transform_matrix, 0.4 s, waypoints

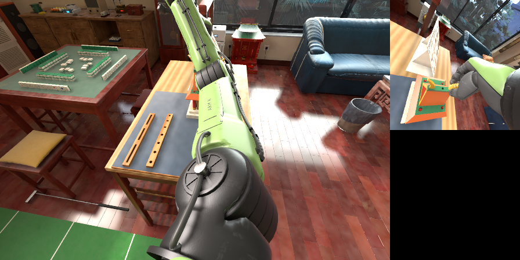R 288 -758 335, -14 -2 -99, -28 -96 6, 11, tips 15 33 125, 24 59 125, 6 60 125, -10 42 59. Base. Head -70 46. Camera 63 -76 602, 24 -65 -72, -94 -34 -1
matrix: 0.951 -0.277 -0.135 0.288 -0.282 -0.959 -0.018 -0.758 -0.125 0.055 -0.991 0.335; gripper: 0.011; thumb: 0.015 0.033 0.125; index: 0.024 0.059 0.125; middle: 0.006 0.060 0.125; ring: -0.010 0.042 0.059
base: 0.000 0.000 0.000
head: -1.221 0.804

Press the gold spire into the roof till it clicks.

matrix: 0.934 -0.322 -0.156 0.270 -0.321 -0.946 0.035 -0.785 -0.159 0.017 -0.987 0.294; gripper: 0.000; thumb: 0.016 0.041 0.122; index: 0.023 0.056 0.124; middle: 0.006 0.056 0.124; ring: -0.010 0.041 0.060
head: -1.220 0.804
